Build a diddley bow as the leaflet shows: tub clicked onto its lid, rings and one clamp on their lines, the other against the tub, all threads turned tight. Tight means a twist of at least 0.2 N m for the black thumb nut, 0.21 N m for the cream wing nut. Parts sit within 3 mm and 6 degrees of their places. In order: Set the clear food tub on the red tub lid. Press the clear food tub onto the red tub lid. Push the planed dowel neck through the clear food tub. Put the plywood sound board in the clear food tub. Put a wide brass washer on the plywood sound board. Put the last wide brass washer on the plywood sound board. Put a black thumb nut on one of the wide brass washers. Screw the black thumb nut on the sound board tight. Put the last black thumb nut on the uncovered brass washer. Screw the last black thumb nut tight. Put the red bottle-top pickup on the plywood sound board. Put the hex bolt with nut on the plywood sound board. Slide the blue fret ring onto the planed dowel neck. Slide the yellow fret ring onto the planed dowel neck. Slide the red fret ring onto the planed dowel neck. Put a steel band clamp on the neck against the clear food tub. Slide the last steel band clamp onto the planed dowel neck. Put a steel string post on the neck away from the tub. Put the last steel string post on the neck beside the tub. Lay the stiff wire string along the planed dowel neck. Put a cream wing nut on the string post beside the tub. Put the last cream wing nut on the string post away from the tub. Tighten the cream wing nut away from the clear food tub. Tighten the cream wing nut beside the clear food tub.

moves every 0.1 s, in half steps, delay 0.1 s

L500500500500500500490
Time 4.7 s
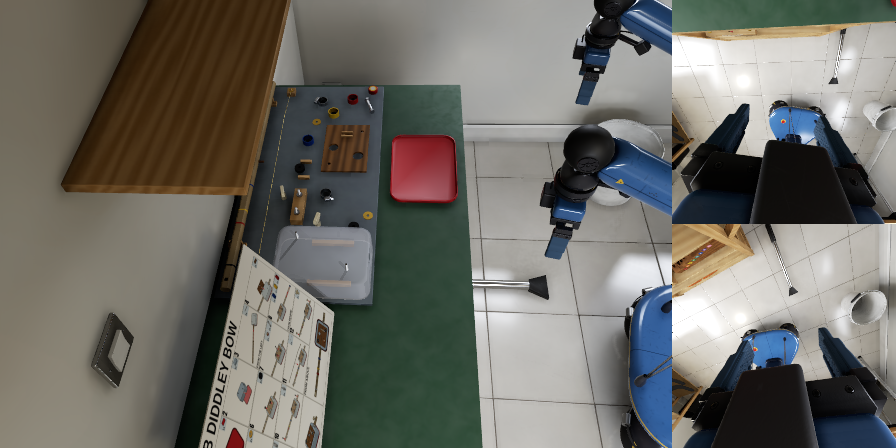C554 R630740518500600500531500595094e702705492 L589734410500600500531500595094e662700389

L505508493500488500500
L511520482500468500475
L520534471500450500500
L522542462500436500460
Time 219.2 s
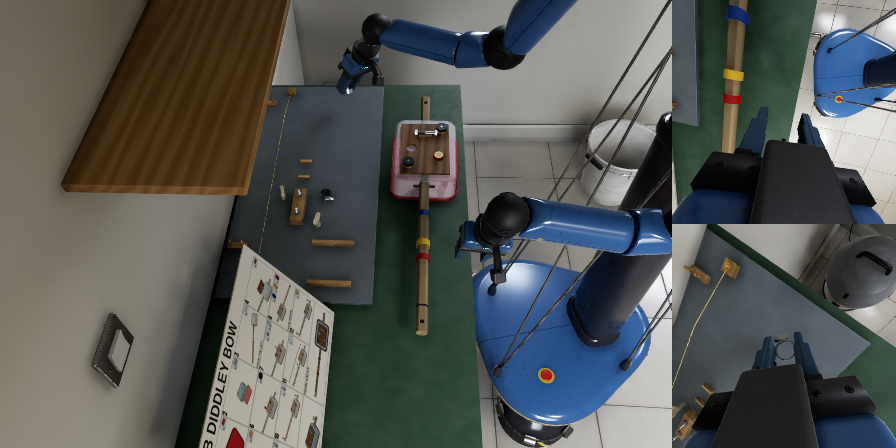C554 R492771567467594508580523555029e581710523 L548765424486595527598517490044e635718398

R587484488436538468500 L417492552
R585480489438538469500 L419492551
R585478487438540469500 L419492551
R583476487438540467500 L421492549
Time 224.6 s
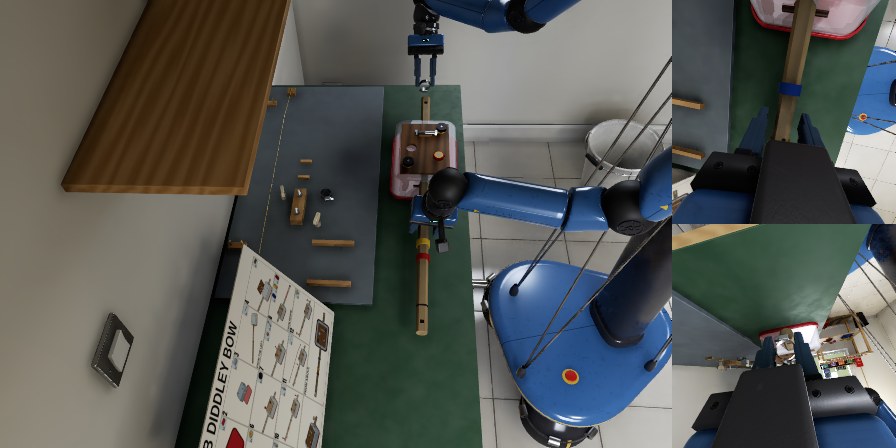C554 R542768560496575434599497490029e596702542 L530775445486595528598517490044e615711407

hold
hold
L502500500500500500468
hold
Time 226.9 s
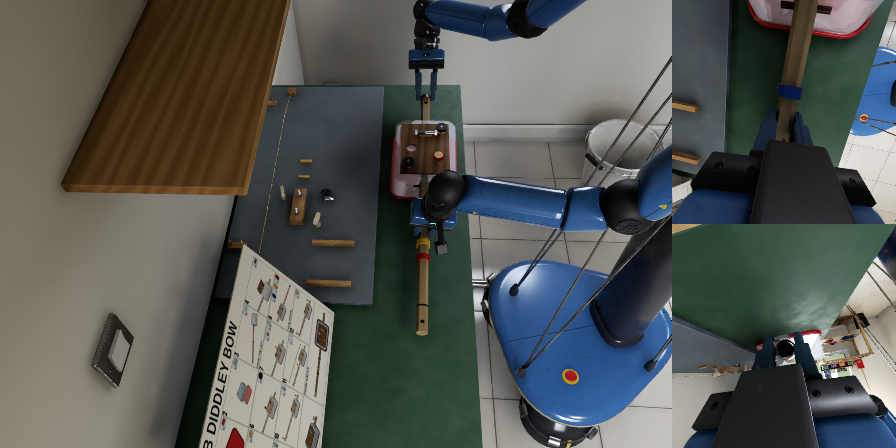C554 R543776555496575434599497490029e597703540 L530776445486595528598517490023e615711407

R500498498
hold
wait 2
R497500480
R496500460
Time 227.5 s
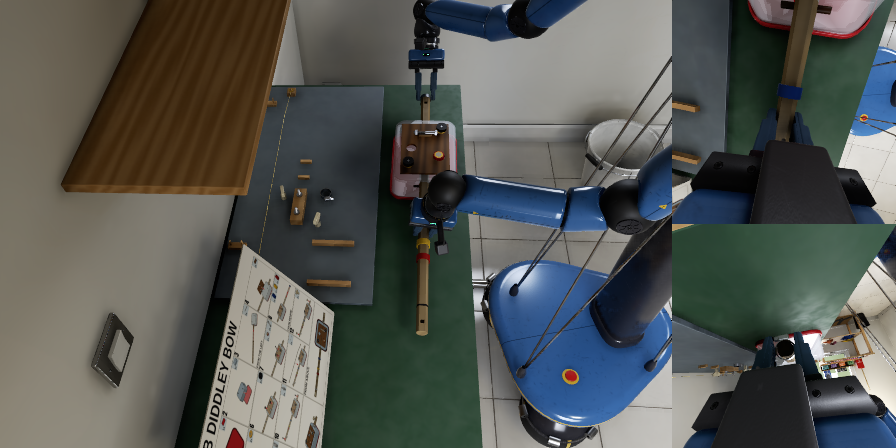C554 R542776555496575434599497490029e597703539 L530776445486595528598517490023e615711407

R496500448500500502500
R495498444
R496498448
R495500456
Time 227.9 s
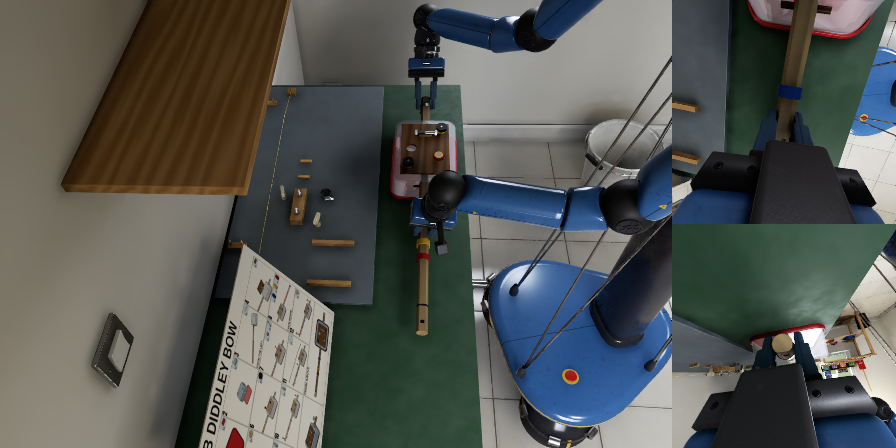C554 R541776543495575434599498490029e601709529 L530776445486595528598517490023e615711407

R498500474
hold
hold
hold
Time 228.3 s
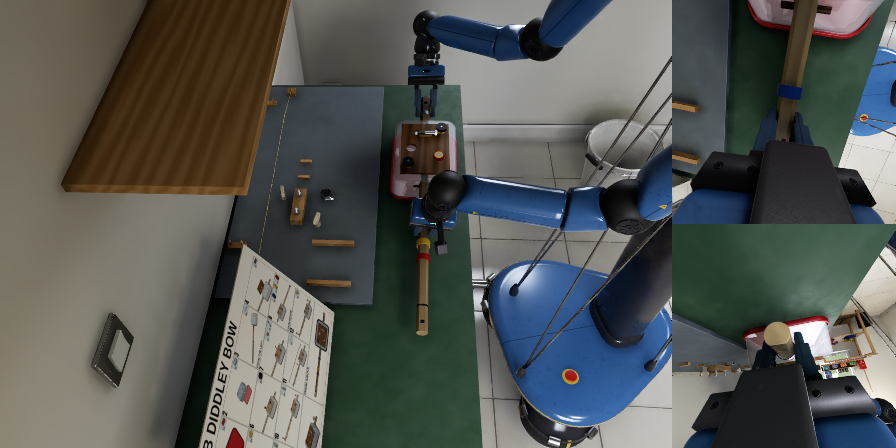C554 R541776538495575434599498490029e603710527 L530776445486595528598517490023e615711407

R499500492
R499500482
R499500480
R499500482500500500510
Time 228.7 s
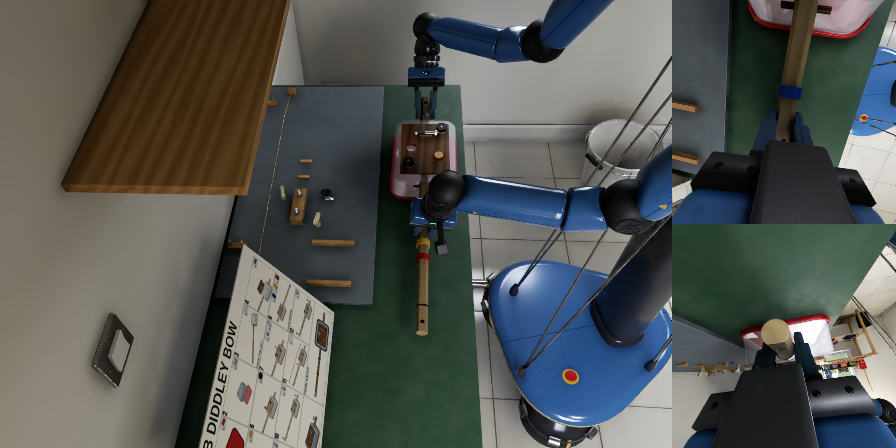C554 R541776536495575434599498490029e603711526 L530776445486595528598517490023e615711407

R498500488500500500508
R499500496
hold
hold
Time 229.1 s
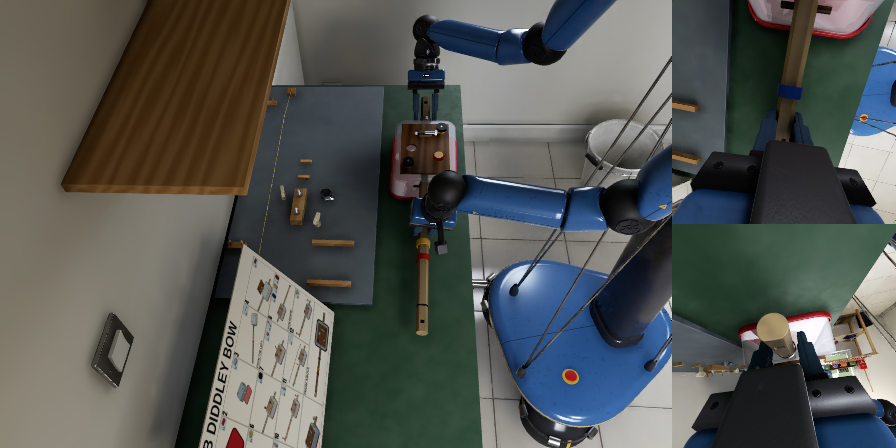C554 R540776534495575434599498490037e604711525 L530776445486595528598517490023e615711407

hold
R500494502
R502474512
R501448520
R497422519505500507500
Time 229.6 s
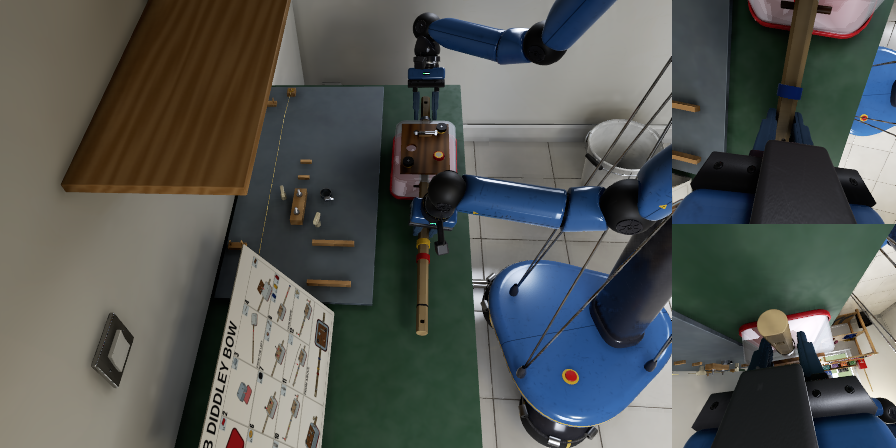C554 R540772536495575434599498490037e604711525 L530776445486595528598517490023e615711407

R491404509509502519500
R488388500511506531500
R481378495514508540500
R473384486514492548500
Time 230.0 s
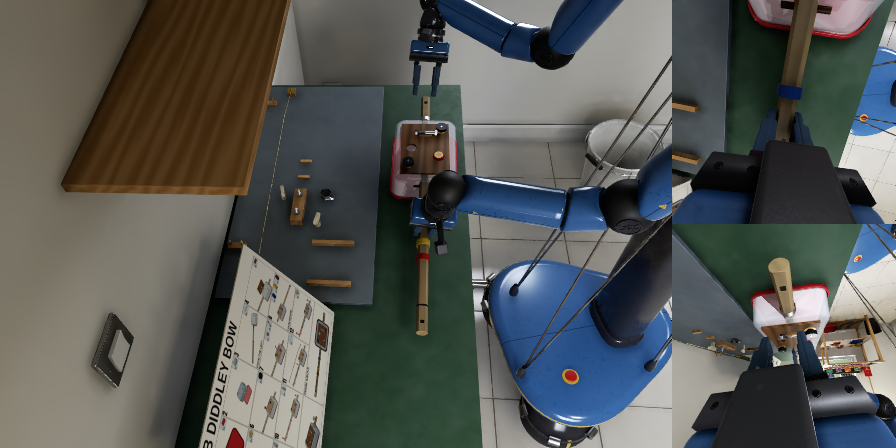C554 R538750538480578441598516487037e611714520 L530776445486595528598517490023e615711407

R466402477512470551503
R459440472514450548500
R459476470517438544500 L498500500500500500521
R460494468517434542500
